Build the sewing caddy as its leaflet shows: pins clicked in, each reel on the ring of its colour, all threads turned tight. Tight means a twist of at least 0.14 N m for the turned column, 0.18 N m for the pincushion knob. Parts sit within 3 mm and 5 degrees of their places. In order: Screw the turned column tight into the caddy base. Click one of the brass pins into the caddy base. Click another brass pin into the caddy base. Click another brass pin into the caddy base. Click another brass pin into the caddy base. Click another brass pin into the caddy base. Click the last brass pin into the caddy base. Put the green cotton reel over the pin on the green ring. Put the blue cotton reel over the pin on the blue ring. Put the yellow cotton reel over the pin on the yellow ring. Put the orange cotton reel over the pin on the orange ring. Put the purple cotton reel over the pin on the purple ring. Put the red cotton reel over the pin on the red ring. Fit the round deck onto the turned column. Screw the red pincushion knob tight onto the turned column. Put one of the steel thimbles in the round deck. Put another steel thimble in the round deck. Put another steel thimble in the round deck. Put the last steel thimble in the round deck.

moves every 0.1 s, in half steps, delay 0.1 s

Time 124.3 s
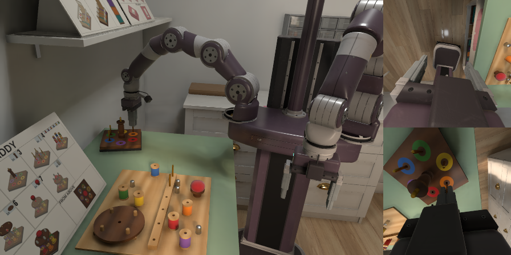C524 R443631549500600500528500596005e492530525 L579607391500600500406500535094e613502430

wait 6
R501504498
R501508498501500498500
R501510498
R500510500
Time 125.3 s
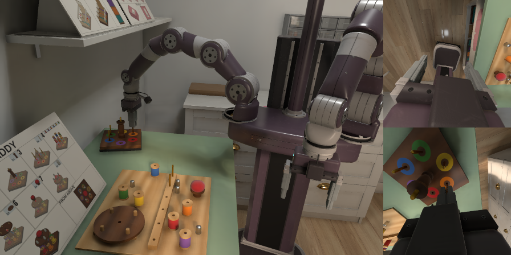C524 R443632549501600500528500596005e491531525 L579607391500600500406500535094e613502430

R503508499
R503506499
hold
hold
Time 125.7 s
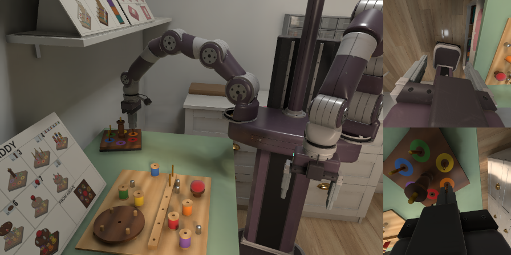C524 R443634549501600500528499596005e491532525 L579607391500600500406500535094e613502430

hold
R502506501
R502512501
R502516501
R502516501
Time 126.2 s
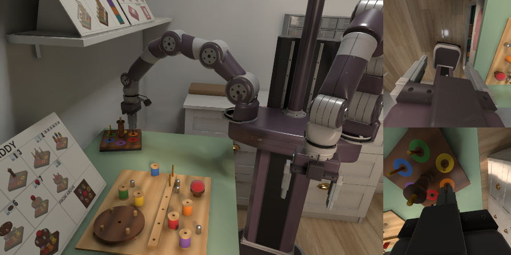C524 R443635549501600500528500596005e490533525 L579607391500600500406500535094e613502430

R502516501
hold
hold
hold
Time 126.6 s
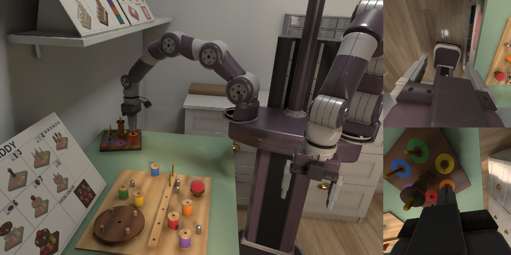C524 R443636549501600500528500596005e490534526 L579607391500600500406500535094e612502430

R502500501
R502496501
R502494501
hold
hold
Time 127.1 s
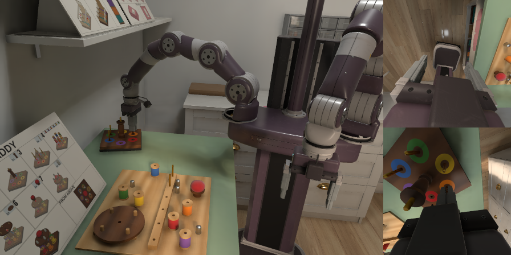C524 R443636549501600500528500596005e490534525 L579607391500600500406500535094e613502430

R502494501500500500511
hold
R503496499
hold
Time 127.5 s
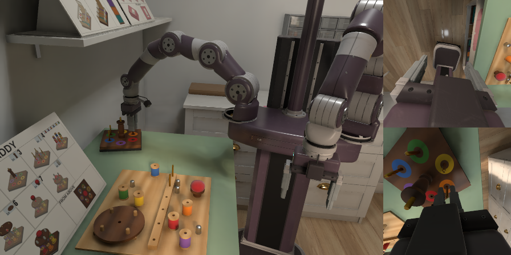C524 R443636549501600500528500596016e490533526 L579607391500600500406500535094e613502430

R501492498
R501480498
R503468499
R503460499
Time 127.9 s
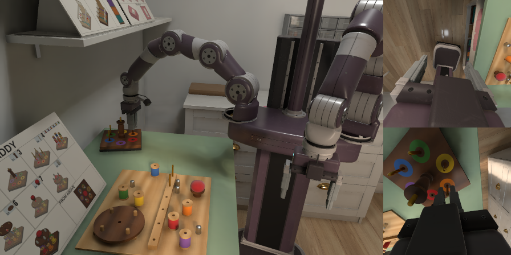C524 R443633549501600500528500596016e491531525 L579607391500600500406500535094e613502430

R506464494
R512476481
R522484460
R534482434
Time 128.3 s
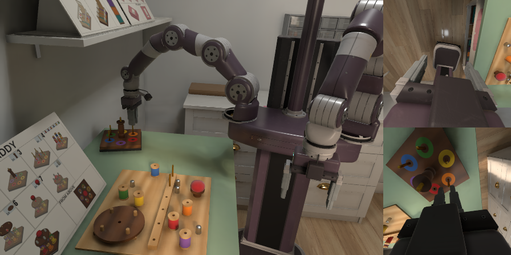C524 R444627546501600500528500596016e493527523 L579607391500600500406500535094e613502430

R544480414500498500500
R548480403
R551484398498498499504
R553490394
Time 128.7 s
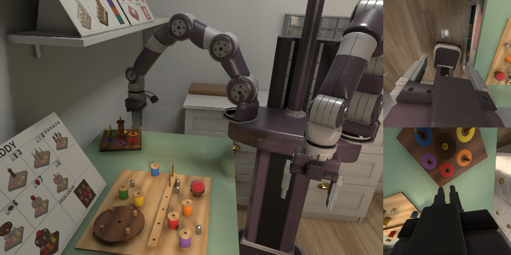C524 R455624525500600501527499596016e500515511 L579607391500600500406500535094e613502430

R553494394
R552498396
R553500394
R553502394497498501500
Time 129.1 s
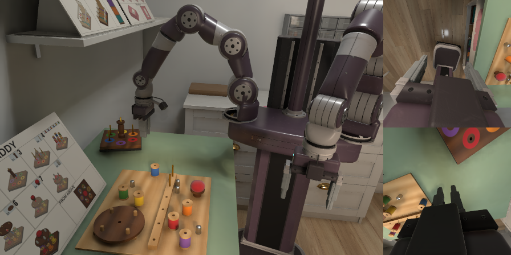C524 R464623506501600501526499596020e505510502 L579607391500600500406500535094e612502430

R553502394
R553502394
R553502394
R553502394498498499500
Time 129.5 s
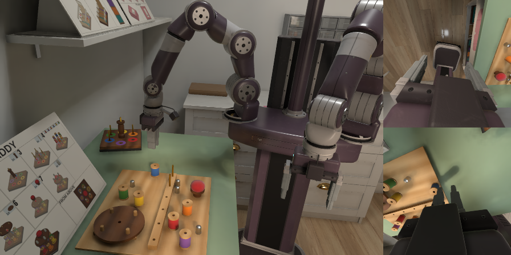C524 R476624484500600501526499597020e511507490 L579607391500600500406500535094e612502430

R553504394
R554504393
R550506404
R542506420
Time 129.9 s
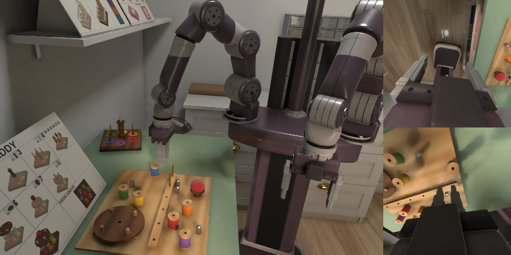C524 R486625463500600502525498597020e516506478 L579607391500600500406500535094e612502430

R530506443
R518508467
R508508486
R502506497
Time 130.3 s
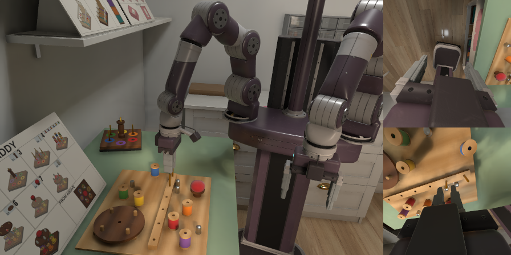C524 R492627452500600501525499597020e518507471 L579607391500600500406500535094e612502430

R501504498
hold
hold
R502498501
hold
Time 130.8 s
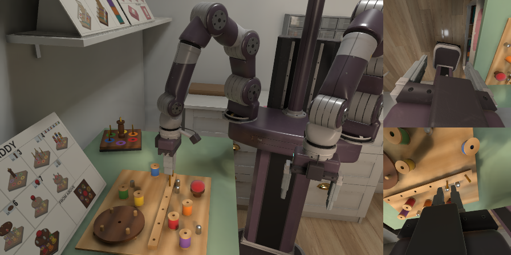C524 R492628452500600500525500597020e518508470 L579607391500600500406500535094e612502430

hold
R502506501
R503516499
R503530499
R503538502
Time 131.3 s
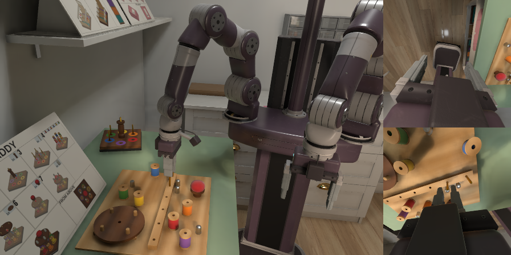C524 R492631452500600501525499597020e516511469 L579607391500600500406500535094e612502430

R503534502
R502522501
R503510502
R503502502
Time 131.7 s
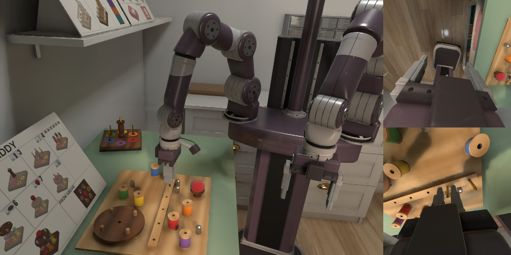C524 R492637452500600501525499597020e513514467 L579607391500600500406500535094e612502430

hold
R502498501499500502480
hold
hold
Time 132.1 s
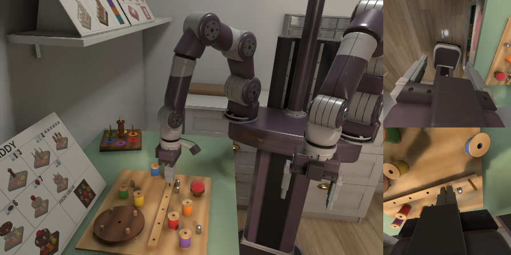C524 R492637452500600500525500597005e513514467 L579607391500600500406500535094e612502430

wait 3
R502486501
R502474501
R502466501
R501466503
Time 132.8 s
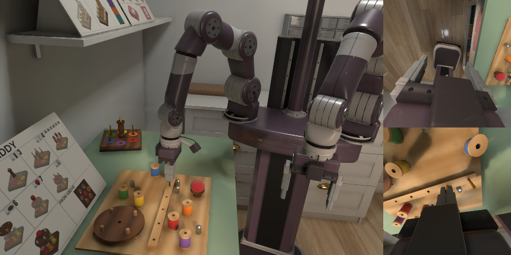C524 R492634452499600500525500597005e515511468 L579607391500600500406500535094e612502430

R493472512
R483478524501498498500
R466476545
R450470563500498500500
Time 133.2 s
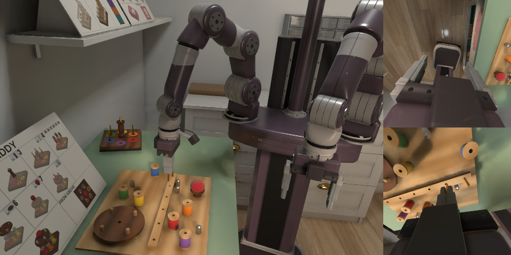C524 R490629454500600500524500597005e516509471 L579607391500600500406500535094e612502430

R440470578
R436476585502498501500
R434484588503496502500
R435494589503496502500
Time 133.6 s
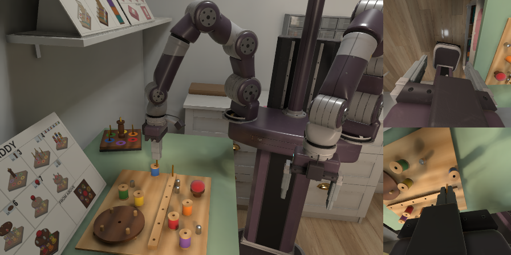C524 R476623471501600499523501597005e511507484 L579607391500600500406500535094e612502430

R434500591502496501500
R434504591
R434506591503498502500
R435508589503496502500
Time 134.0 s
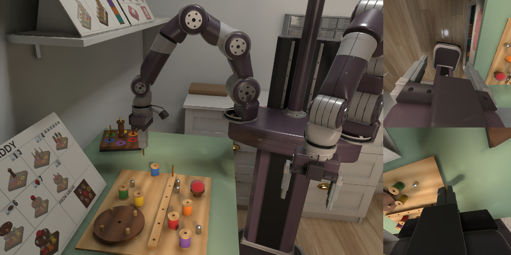C524 R461624489501600499520501598005e502512494 L579607391500600500406500535094e612502430

R435508589
R435510589502496501500
R437512590
R438512589
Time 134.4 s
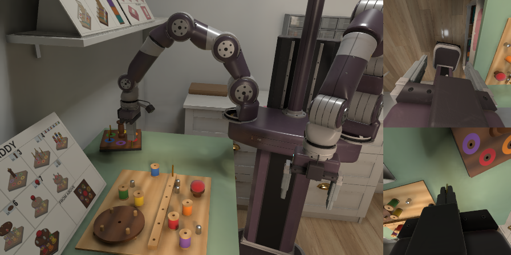C524 R447626508502600499517501598005e494520504 L579607391500600500406500535094e613502430

R445512579502498504500
R452510567
R466508547502498501500
R480506528502498501500
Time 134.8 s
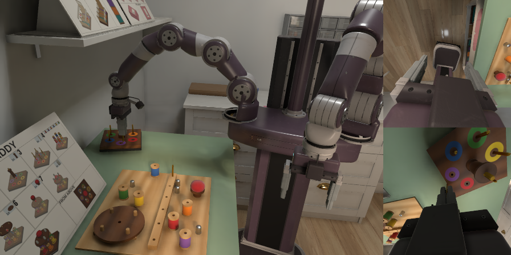C524 R436629523501600499516500599005e488528511 L579607391500600500406500535094e613502430

R492504514
R498502503
hold
R503500499
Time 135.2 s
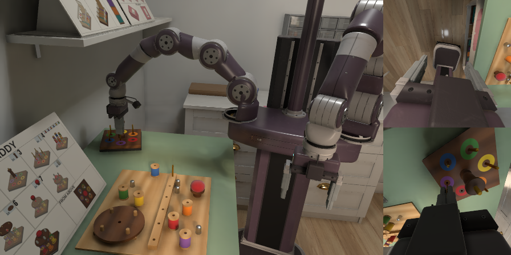C524 R434630525500600500516500599005e487530512 L579607391500600500406500535094e613502430

hold
R502498501
R502498501
R502504501
R502508501
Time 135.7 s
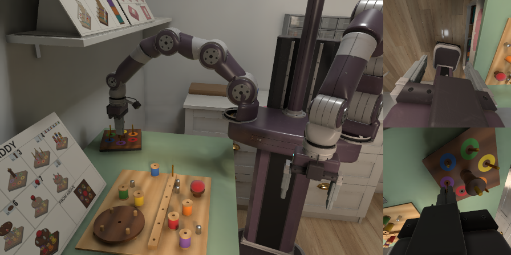C524 R434630525500600500516500599005e487530512 L579607391500600500406500535094e613502430

R502510501
R502510501
R502508501
R502506501
